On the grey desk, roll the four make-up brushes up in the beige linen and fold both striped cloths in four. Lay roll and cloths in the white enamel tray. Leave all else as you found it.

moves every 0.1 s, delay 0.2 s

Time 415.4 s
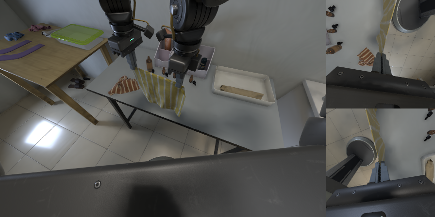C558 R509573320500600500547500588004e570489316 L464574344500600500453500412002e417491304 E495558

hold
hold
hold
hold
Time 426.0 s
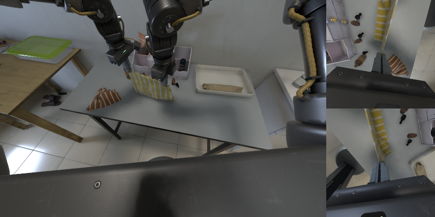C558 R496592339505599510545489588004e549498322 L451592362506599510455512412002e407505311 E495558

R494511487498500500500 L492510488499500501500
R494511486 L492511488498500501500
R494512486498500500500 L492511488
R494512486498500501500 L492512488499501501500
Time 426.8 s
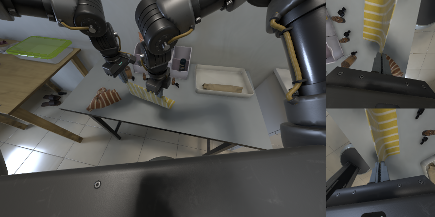C558 R491600329503600507545492589004e544503324 L446601352504600507454507412002e399508310 E495558

R493512486 L492512488498500501500
R494512486498500500500 L492511488
R494512486498500500500 L492512488499500501500
R494512487 L492512488499500501500
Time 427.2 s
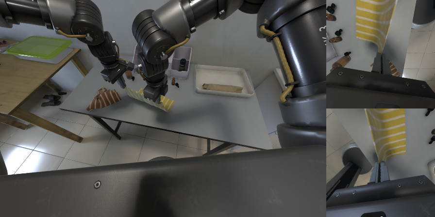C558 R488605323502600505546494589004e541506325 L443605347503600504454505411002e396510310 E495558

R495512487499500501500 L492512488499500501500
R495512487498500501500 L493511488499500501500
R494512487 L493511488499500502500e497503500
R494512487498500500500 L492511488498500502500e497503500
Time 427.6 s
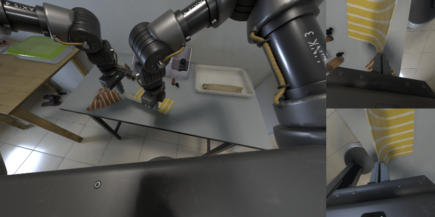C558 R486610319501600503545497589004e538509326 L440610342502600503454504411002e393512310 E495558

R494512486 L492512488e494503499
R494512487499500501500 L492512488
R494512487499500501500 L492511489499500501500
R497508492 L495507493
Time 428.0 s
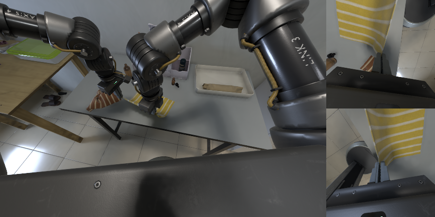C558 R483614314501600501546499589004e535513327 L438614337501600501454501411002e391514309 E495558

R499504496
R501501499499500499500 L499501500
R501501499
hold
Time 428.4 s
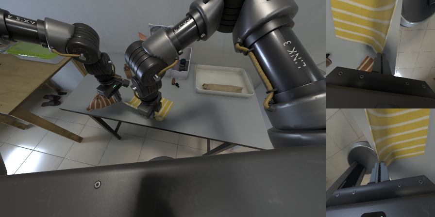C558 R482616311500600501546500589004e532516327 L437616335500600500455500411002e390515309 E495558

hold
R504500505 L502500506500501501500
R507499511499500501500 L506499512499501501500
R510499515498500501500 L509498515
R510500515 L509499515499500501500
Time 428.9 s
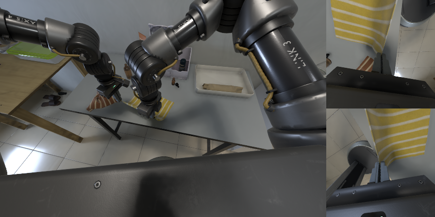C558 R482616312500600500546500589004e533516327 L437616335500600500454500411002e390515310 E495558

R509501514498500500500 L508500515499500502500
R508501513 L507500514498500502500
R508501513499501501500e512500502 L507501514
R509502513499501501500 L508501514499500501500
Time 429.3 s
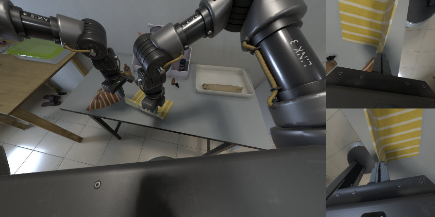C558 R485616318499600498545503589004e539516329 L440616341499600498454498411002e396516312 E495558

R509503513498500501500 L508503513499500501500
R508504513 L507503513498500501500
R508506513498500500500 L507505513
R508507513498500500500 L507505514499500501500
